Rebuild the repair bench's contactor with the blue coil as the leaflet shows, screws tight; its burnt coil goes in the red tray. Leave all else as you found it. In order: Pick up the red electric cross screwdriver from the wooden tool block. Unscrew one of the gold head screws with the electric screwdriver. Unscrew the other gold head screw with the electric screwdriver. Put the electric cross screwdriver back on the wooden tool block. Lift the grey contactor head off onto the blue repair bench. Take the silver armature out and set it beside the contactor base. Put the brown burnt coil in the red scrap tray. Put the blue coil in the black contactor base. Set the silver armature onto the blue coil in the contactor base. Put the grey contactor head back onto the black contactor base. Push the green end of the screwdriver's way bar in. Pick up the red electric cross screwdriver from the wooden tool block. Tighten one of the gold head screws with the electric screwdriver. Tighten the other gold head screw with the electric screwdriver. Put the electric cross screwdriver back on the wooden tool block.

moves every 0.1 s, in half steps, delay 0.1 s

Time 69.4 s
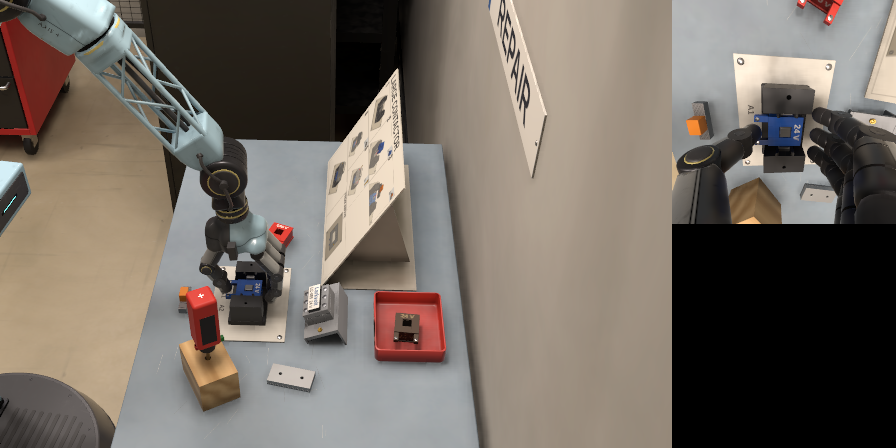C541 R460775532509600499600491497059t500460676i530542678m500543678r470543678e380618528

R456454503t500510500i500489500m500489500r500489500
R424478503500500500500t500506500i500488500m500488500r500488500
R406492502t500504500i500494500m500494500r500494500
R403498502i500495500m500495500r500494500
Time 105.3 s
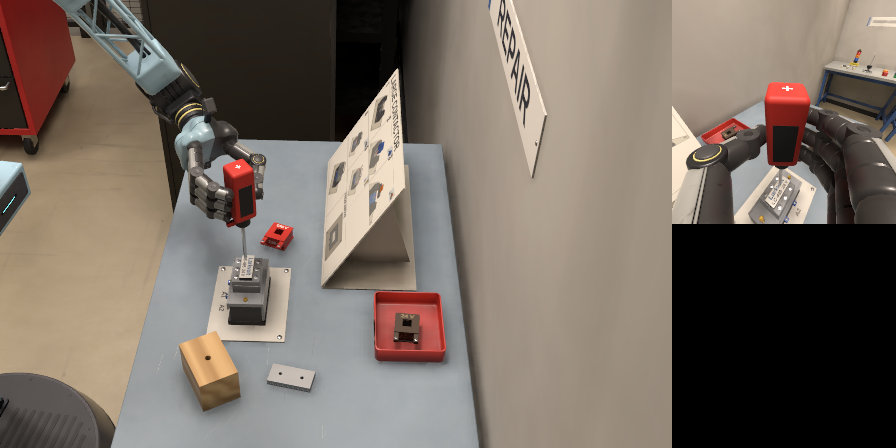C541 R461724538549527417414500449036t500469675i530528678m500528678r470528679e371614554

R501520558500506500500
R503534532
R503538513
R500530503
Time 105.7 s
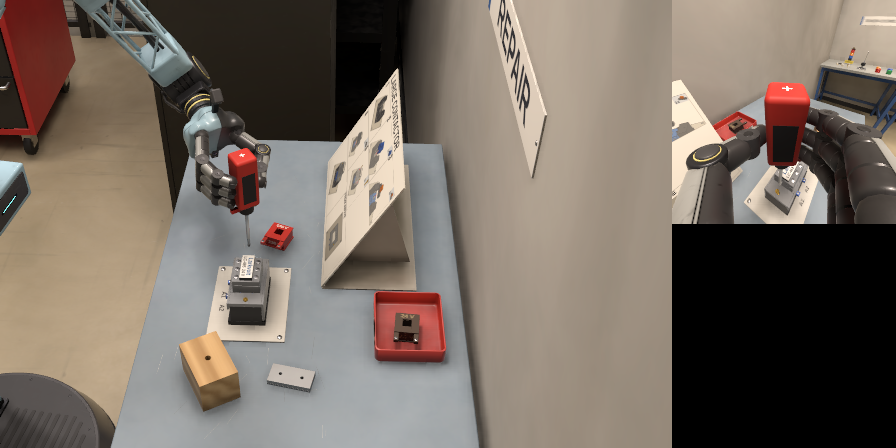C541 R461729546546527415412500452036t500469675i530528678m500528678r470528679e375618559

R497516500
hold
hold
hold
hold
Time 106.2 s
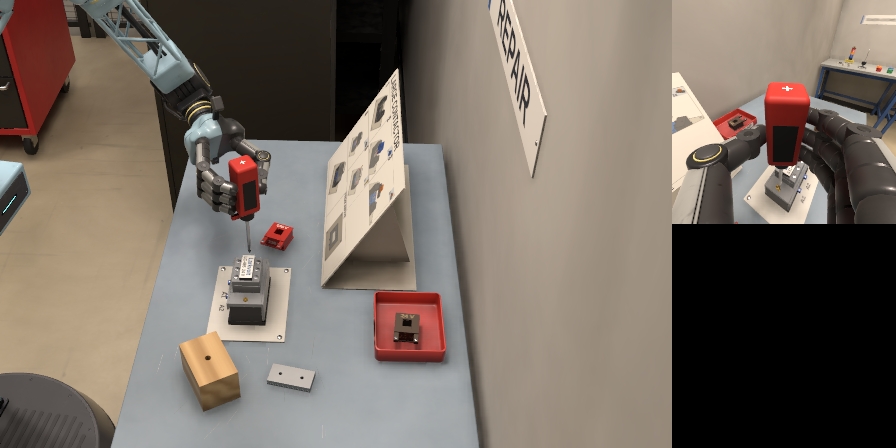C541 R461732546547526416412500452036t500469675i530528678m500528678r470528679e378620561

R512502498
R522504498
R523512497
R514518499
R503522500
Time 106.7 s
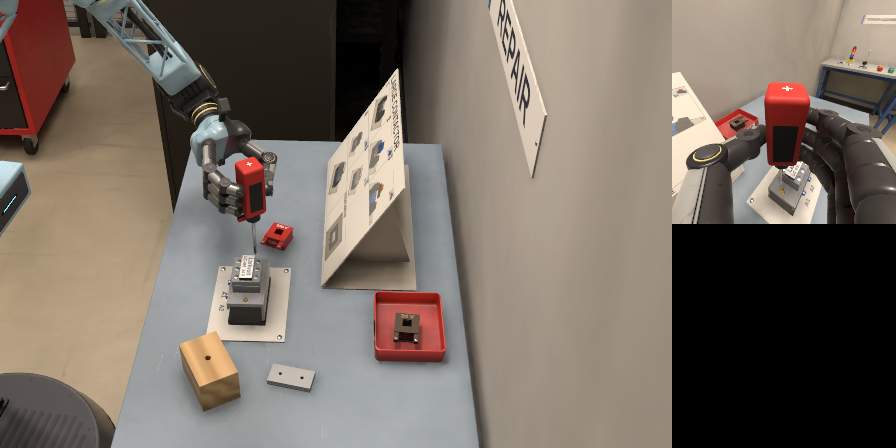C541 R464734546546527415412500452036t500469675i530528678m500528678r470528679e380622561

R500520500
R497512500
R499504498
hold
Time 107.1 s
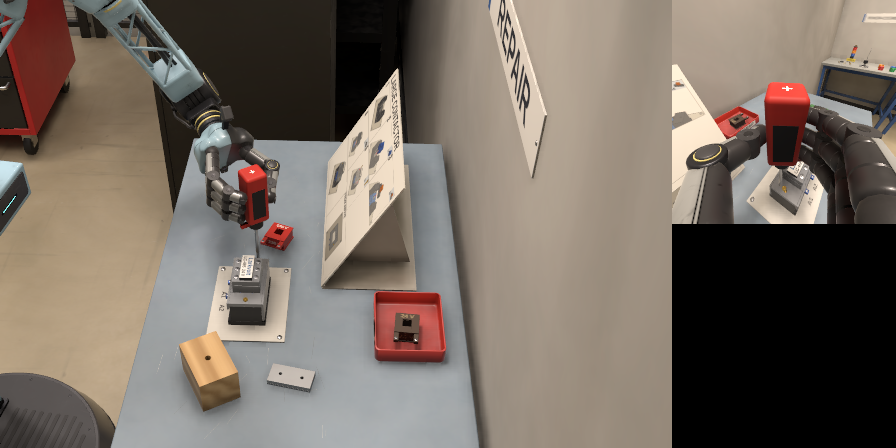C541 R465738546546526415412500452036t500469675i530528678m500528678r470528679e383624562

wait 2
R497500500
R494500499
R493500501
hold
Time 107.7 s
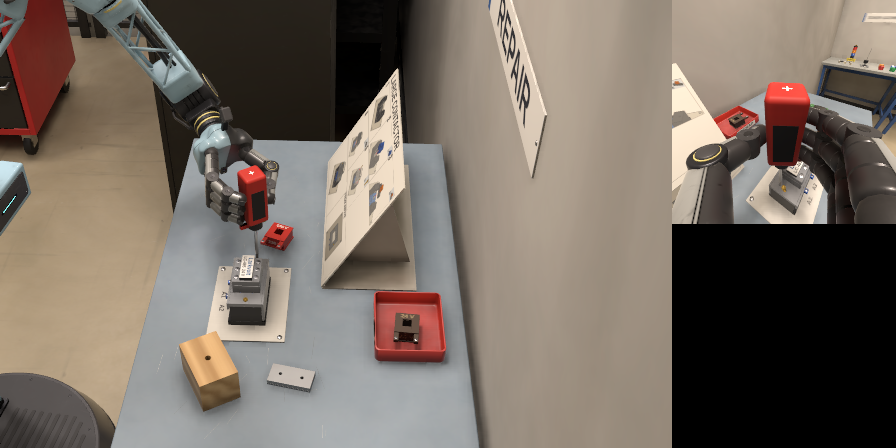C541 R464738546547527416412500452036t500469675i530528678m500528678r470528679e383624562

R496498501
hold
R496498501
R497498500
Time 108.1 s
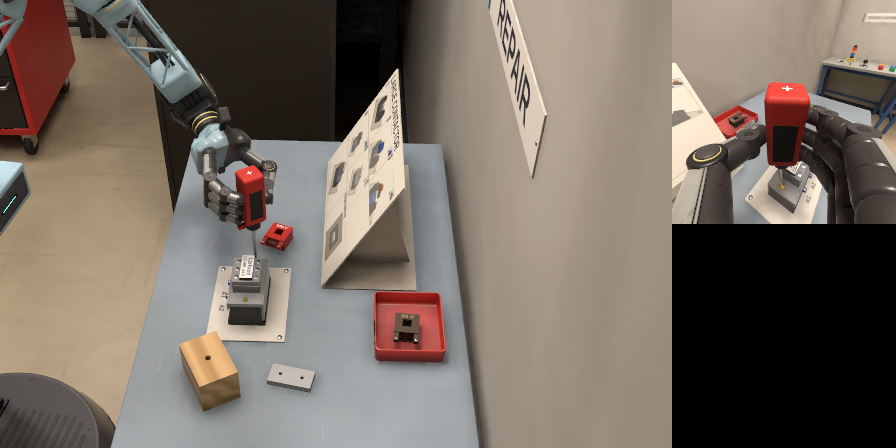C541 R463738546547527416412500452036t500469675i530528678m500528678r470528679e383624562

R497498500
hold
hold
hold
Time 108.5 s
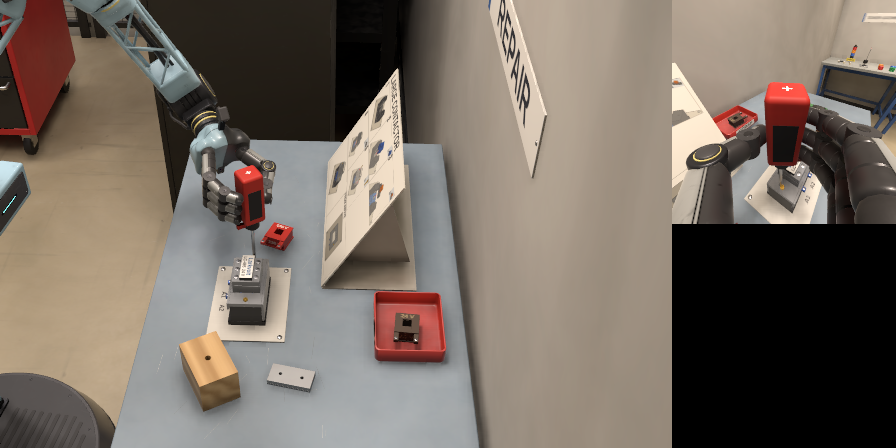C541 R463738546547527416412500452036t500469675i530528678m500528678r470528679e382624562

R500494500
R500488500
R499482498
R497480500
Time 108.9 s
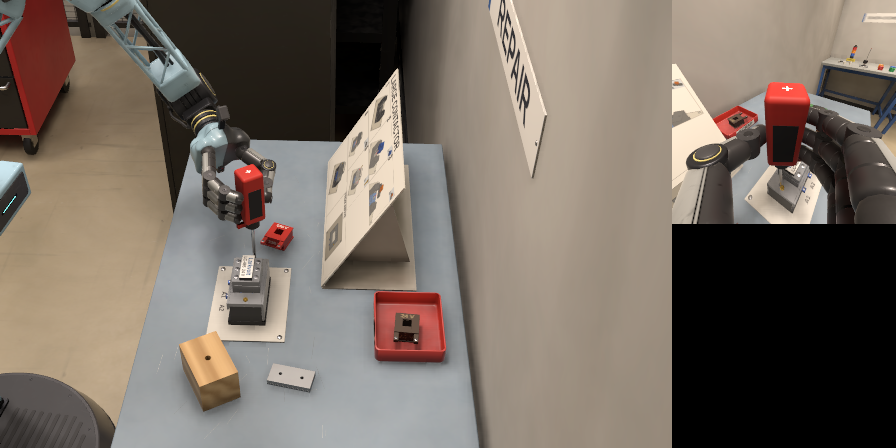C541 R463736546547527416412500452036t500469675i530528678m500528678r470528679e381623561

R494486502
R491494505
R493498504
hold
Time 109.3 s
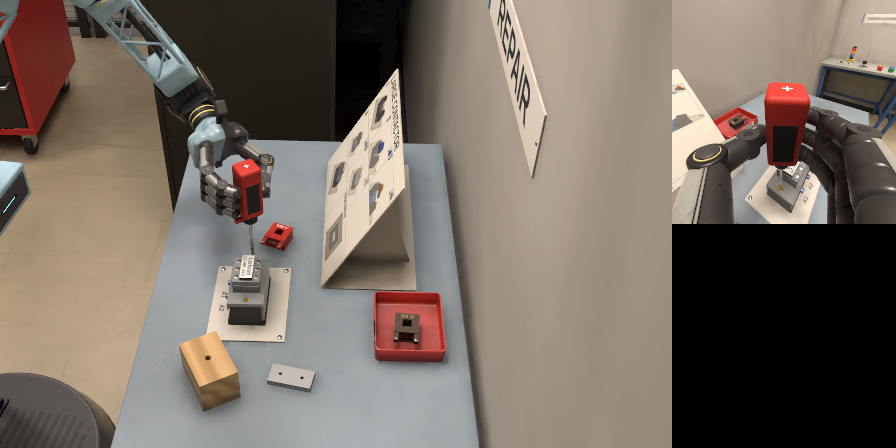C541 R462734547547527416412500452036t500469675i530528678m500528678r470528679e380622561

hold
hold
R500502500
R502506499
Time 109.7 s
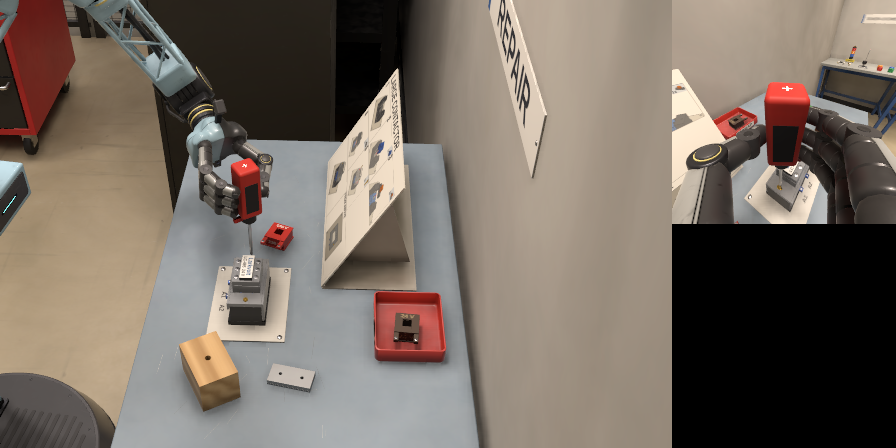C541 R462734547547527416412500452036t500469675i530528678m500528678r470528679e380622561

R502508499
R500508500
hold
hold
